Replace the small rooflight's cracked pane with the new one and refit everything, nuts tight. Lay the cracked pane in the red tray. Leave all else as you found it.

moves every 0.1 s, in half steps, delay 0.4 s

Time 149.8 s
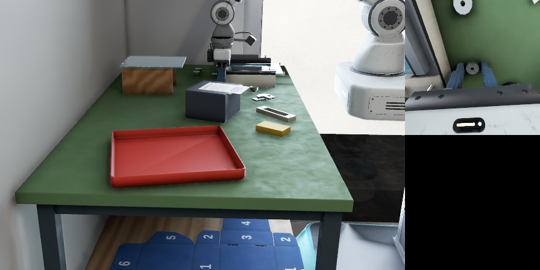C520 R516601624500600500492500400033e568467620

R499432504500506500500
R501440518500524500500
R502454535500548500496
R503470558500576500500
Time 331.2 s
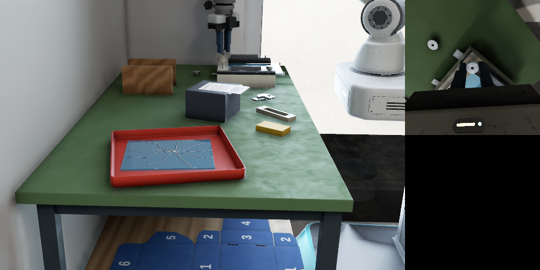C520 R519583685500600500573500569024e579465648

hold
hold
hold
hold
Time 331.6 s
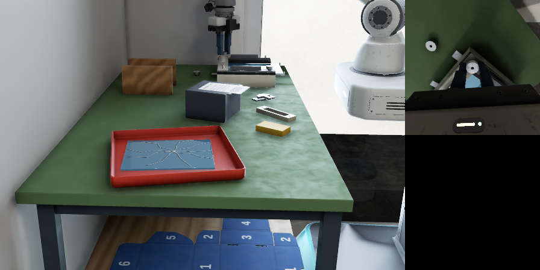C520 R519585685500600500573500569024e578466648

hold
R498500500500550500500
R498500498500598500500
R498500498500620500500
R498500500500622500500
R498500500500622500500
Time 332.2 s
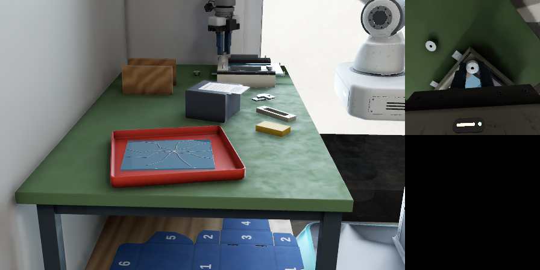C520 R519585685500600500573500569024e578466648

R498500500500622498500
R498500500500622498500
R498500500500622498500
R498500500500622498500
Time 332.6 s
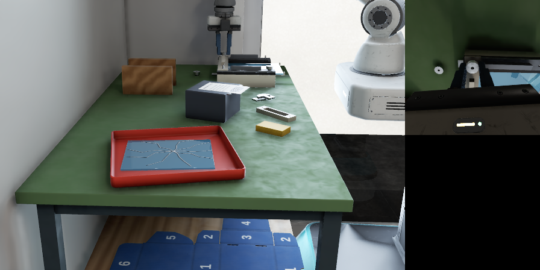C520 R519585685500600500600500497024e578466648

R498500500500622498500
R498500500500622498500
R498500500500620498500
R500500500500620500500
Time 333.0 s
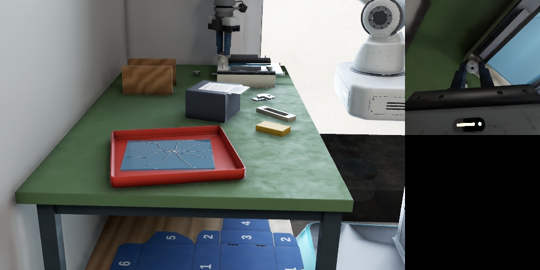C520 R519585685500600500561500421024e578466648

R500500500500622500500
R500500500500622500500
R500500500502622500500
R500500500502622498500
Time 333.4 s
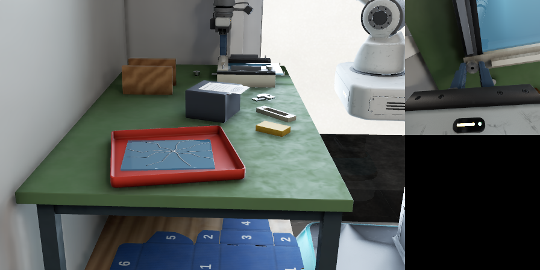C520 R519585685500600500477500403024e578466648

R500500500500622498500
R500500500500622498500
R500500500500622498500
R500500500500622498500
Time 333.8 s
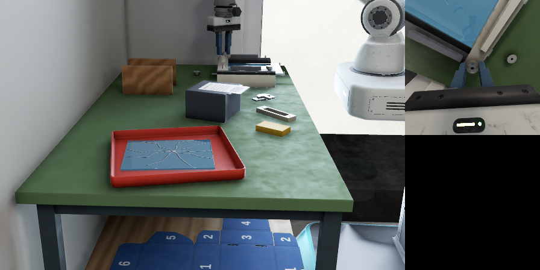C520 R519585685500600500410499456024e578466648

R500500498500622498500
R500500498500622498500
R500500498500622498500
R500500498500622498500
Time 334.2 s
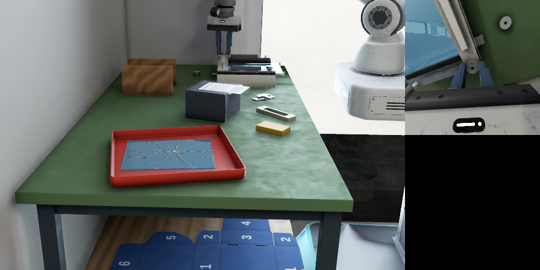C520 R519585685499600500409499542024e578466648

R500500498500614498510
R500500498500572498504
hold
R500500500498504500500
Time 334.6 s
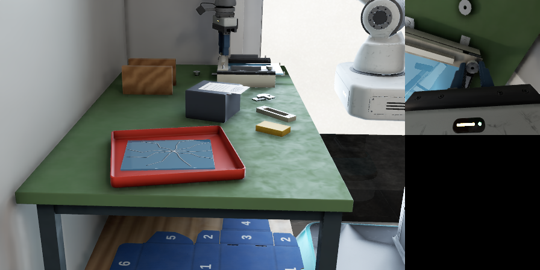C520 R519585685499600500475500597024e579466648

R500498502498492500500
R500498502500450500500
R498500500500406500500
R498500498500384500500
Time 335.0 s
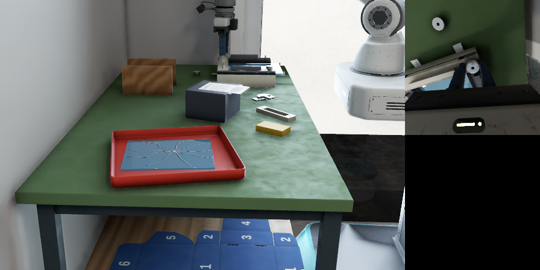C520 R519585685500600500529500596028e578466648

R500500500500380500500
R500500500500378500500
R500500500498378500500
R500500500498378500500
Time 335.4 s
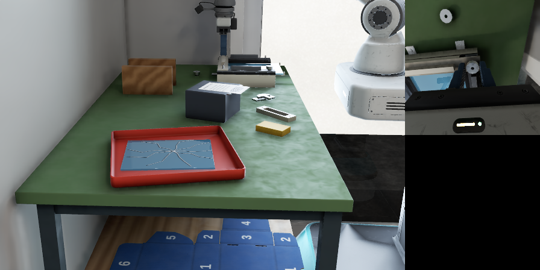C520 R519585685500600500495500600028e578466648

R502498500498378502500
R502498500500378502500
R500500500500378500500
R500500500500378500500
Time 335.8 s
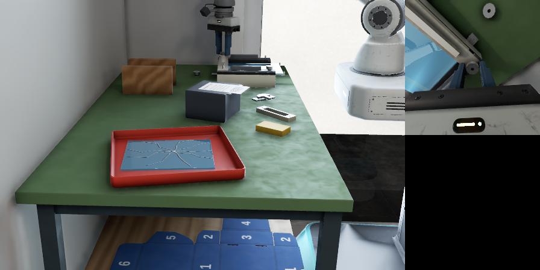C520 R518585685500600500420500560028e578466648

R500500500498378500500
R500500500498378500500
R500500500500378500500
R500500500500378500500
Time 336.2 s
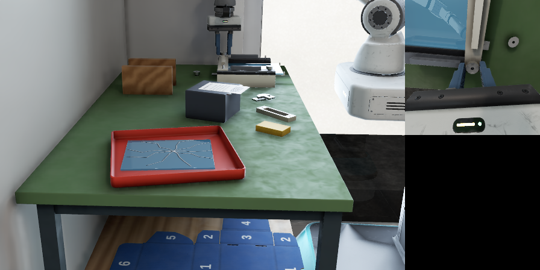C520 R519585685500600500403500475028e578466648

R500498500500380500500
R500500500500380500500
R500500500498378500500
R500500500498378500500
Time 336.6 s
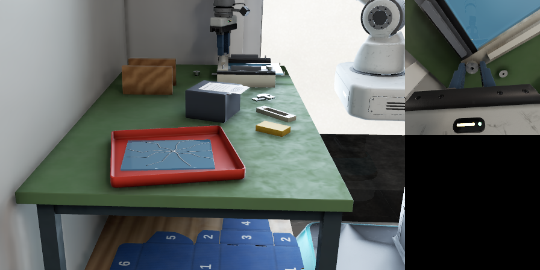C520 R518585685500600500458500409028e578466648

R500500500500378502500
R500500500500378502500
R502498500500378500500
R500498500500378500500
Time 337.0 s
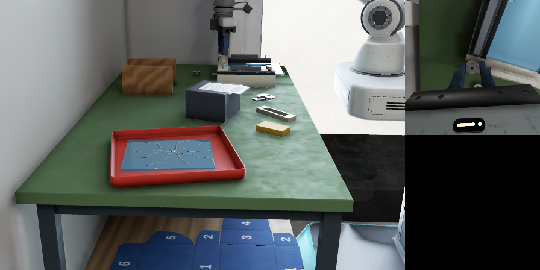C520 R519585685500600500543500410028e578466648

R500500500498378500500
R500500500498378500500
R500500500500386500490
R500498500500428502500
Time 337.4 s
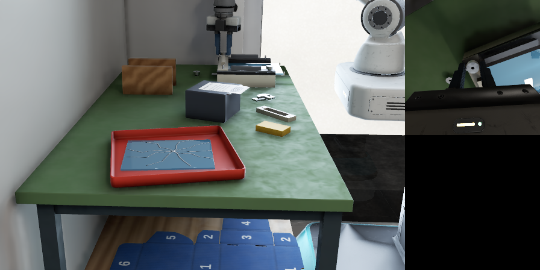C520 R519585685500600500594500466028e578466648

R500498500500472502500
hold
hold
R498500500500502500493
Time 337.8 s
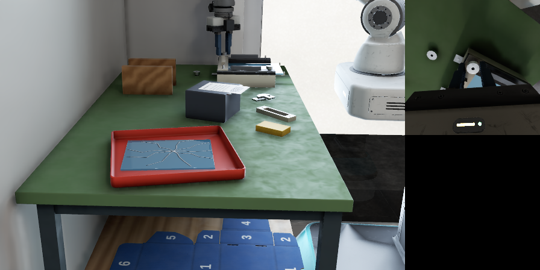C520 R518585685500600500581500559028e578466648

hold
R498500500500502500504
hold
hold
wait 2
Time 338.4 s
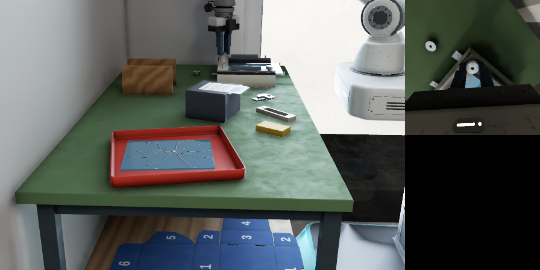C520 R519585685500600500573500569024e578466648

R498500500500550500500
R498500500500598500500
R498500500500620500500
R498500500502624500500
R498500500502624500500
R498500500500624500500
R500500500500624500500
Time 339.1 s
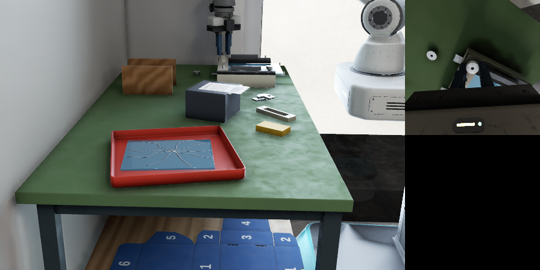C520 R519585685500600500586500550024e578466648

R500500500500624498500
R500500500500624498500
R500500500502622498500
R500500500500622498500
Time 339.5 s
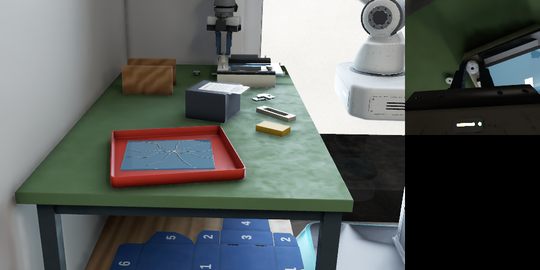C520 R519585685500600500590500456024e578466648

R500500500500622498500
R500500500502622498500
R500500500502622498500
R500500500502622498500
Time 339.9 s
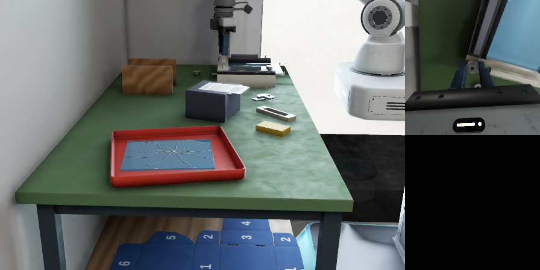C520 R519585685500600500532500405024e578466648

R500500498502622498500
R500500498502620498500
R500500498500620498500
R498500498500622498500
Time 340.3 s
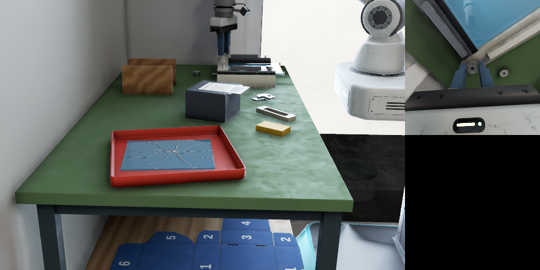C520 R519585685500600500447500415024e578466648

R498500498500622498500
R498500498500622498500
R498500498500622498500
R498500498500622498500
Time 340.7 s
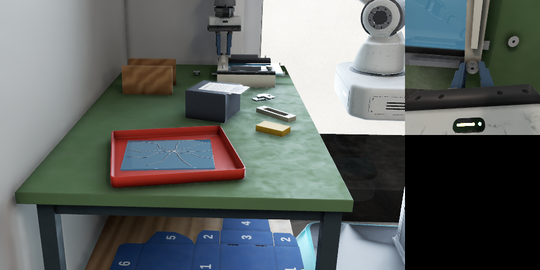C520 R519586685499600500400499498024e578466648

R498500498500622500500
R498500500500620500500
R498500500500612500510
R498500500500572500504
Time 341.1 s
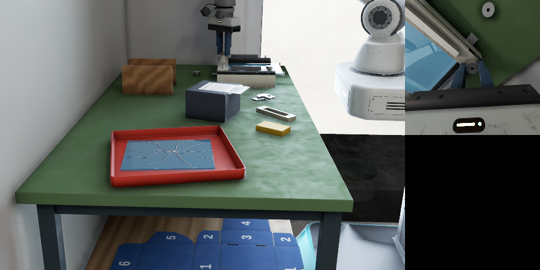C520 R519586685500600500428499569024e578466648

R498500500500528500500
hold
R500500500500492500500
R502498500500452500500
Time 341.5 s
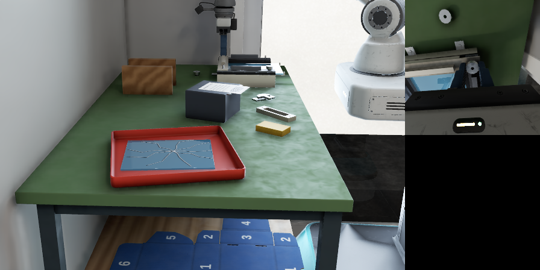C520 R519586685500600500516500599024e578466648

R502498500500406500500
R500500500498382500500
R500500500498378500500
R500500500500378500500
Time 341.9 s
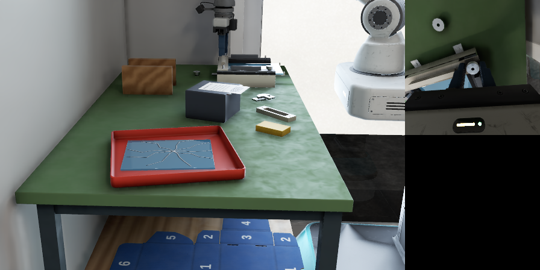C520 R518586685500600500527500596028e578466648

R500498498500378502500
R500500498498378500500
R500500500498378500500
R500500500500378500500
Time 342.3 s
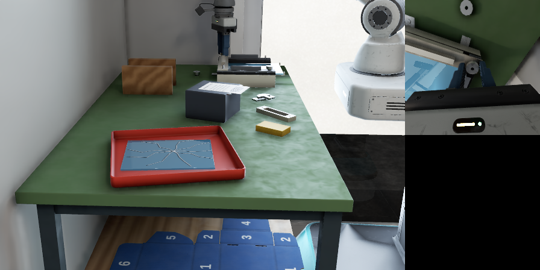C520 R518586685500600500452500588028e578466648

R500498500500380502500
R500500500500380500500
R500500502498378500500
R500500500498378500500
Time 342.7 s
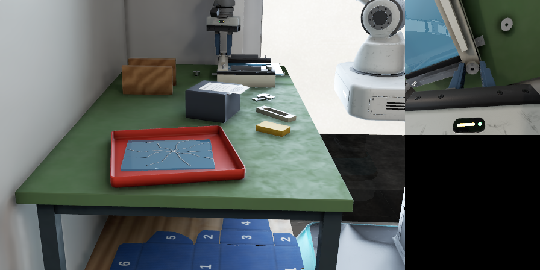C520 R518586685500600500402500519028e578466648

R502500500500378500500
R502500500500378500500
R500498500500378500500
R500500500498378500500
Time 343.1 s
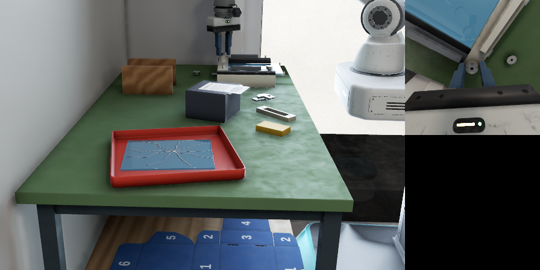C520 R518586685500600500423500436028e578466648

R500500500498378500500
R500500500500378502500
R500498500500378502500
R502498500500378500500
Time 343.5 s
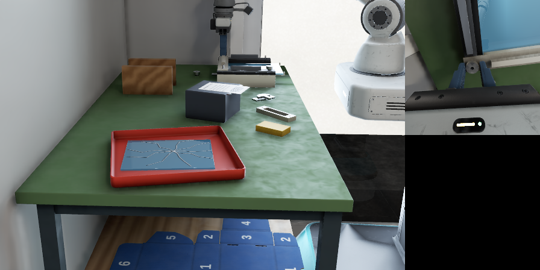C520 R519586685500600500501500400028e578466648

R500500500500378500500
R500500500500380500500
R500500500498380500500
R500500500498378500500
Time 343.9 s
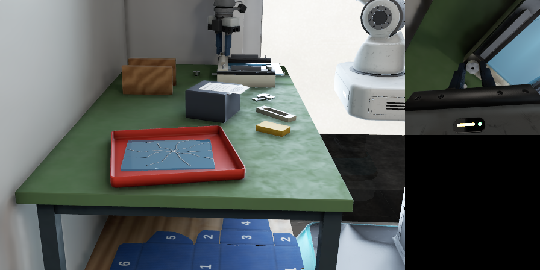C520 R519586685500600500578500438028e578466648

R500500500500386502490
R500500500500428502500
R500498500500472500500
hold
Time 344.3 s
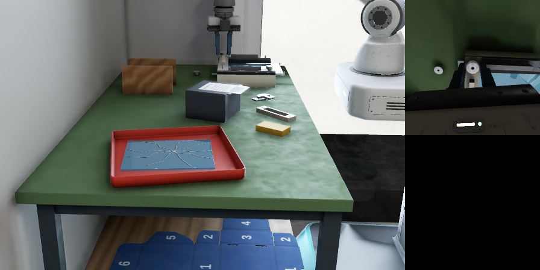C520 R519585685500600500598500521028e578466648

hold
R498498500500502500494
hold
hold
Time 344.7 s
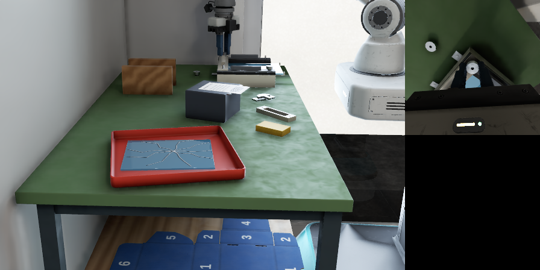C520 R519586685500600500573500569023e578466648

R498498500500550500500
R498498500500598500500
R498498500502622500500
R498498500502624498500
R498498500500624498500
R498498500500624500500
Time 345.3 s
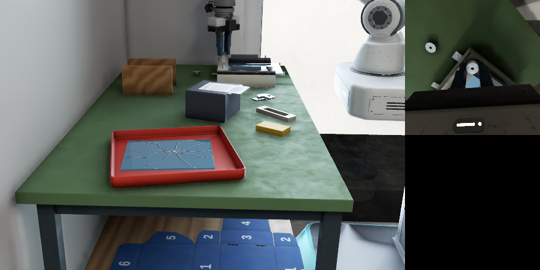C520 R519586685500600500580500559023e578466648

R498498500500624500500
R500498500500624500500
R500498500500624500500
R500498500500624498500
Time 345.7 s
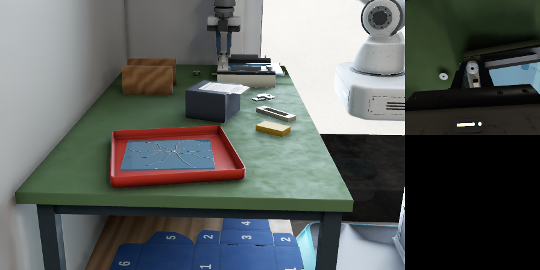C520 R519586685500600500597500477023e578466648

R500498500500624498500
R500498500500622500500
R500498500502622500500
R500500500502622498500
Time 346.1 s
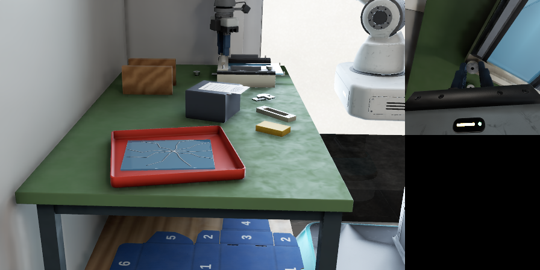C520 R519586685500600500543500410023e578466648

R500498500502622498500
R500498500502622498500
R500498498500622498500
R498498498500622498500
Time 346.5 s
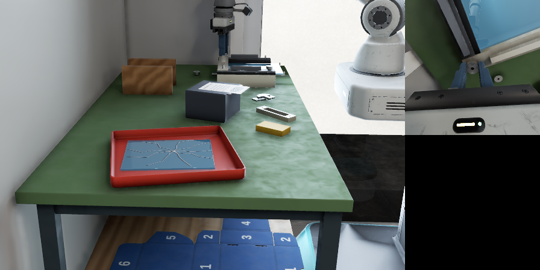C520 R519586685500600500467500406022e578466648

R498498498500622498500
R498498498500622498500
R498498498500622500500
R498498498500622500500
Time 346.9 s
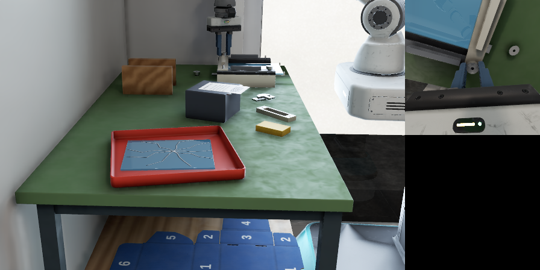C520 R519586685500600500406500467022e578466648

R498498498500622500500
R498498500500622500500
R498498500500622500500
R498498500500614500510
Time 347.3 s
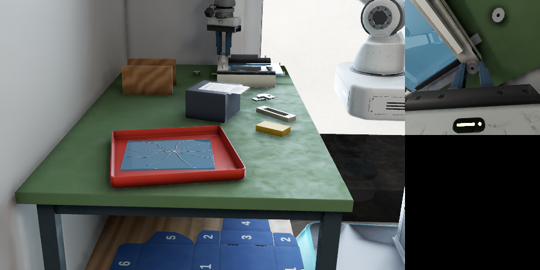C520 R519586685500600500421500561022e578466648

R498498500500572500506
R498498500500528500500
hold
R502500500500492500500
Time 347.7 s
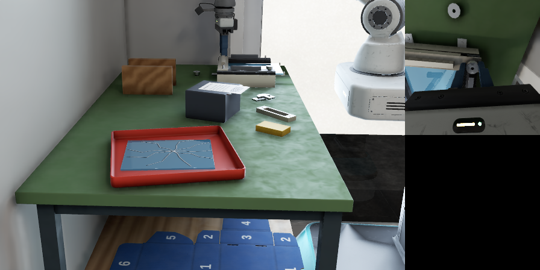C520 R519586685500600500486500599022e578466648

R502500500500450500500
R500500500500406500500
R500500498500382500500
R500500498500378500500
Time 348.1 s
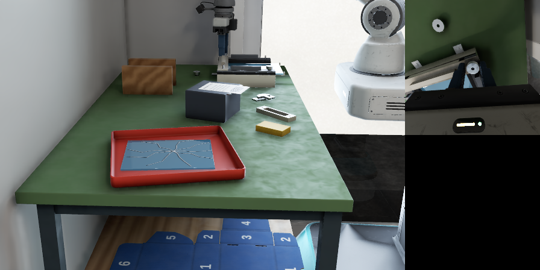C520 R518586685500600500530500596028e578466648

R500500500500378500500
R500500500498378500500
R500500500498378500500
R502500500500380500500
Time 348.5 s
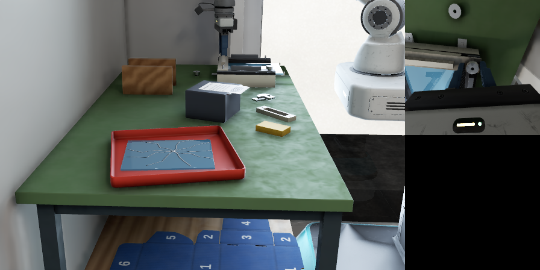C520 R519586685500600500474500596028e578466648

R502500500500380502500
R500498500498378500500
R500498500498378500500
R500500500500378500500
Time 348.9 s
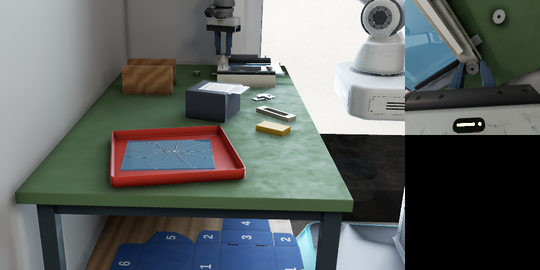C520 R518586685500600500409500540028e578466648

R500500500500378500500
R500500500500378500500
R500500500498378500500
R500500500498378500500
